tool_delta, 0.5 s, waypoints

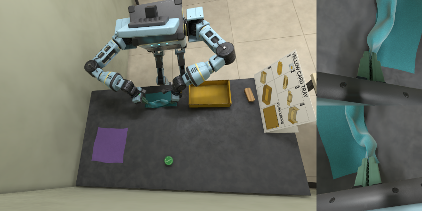R -341 1160 493, 35 92 -18, -2 -18 -98, 2. L -150 1160 480, -35 92 -17, 2 18 98, 2. Base. Camera 2036, -20 91 36, 98 21 0

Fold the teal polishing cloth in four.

R494547518485500495498 L492443519515500505498 B500500500
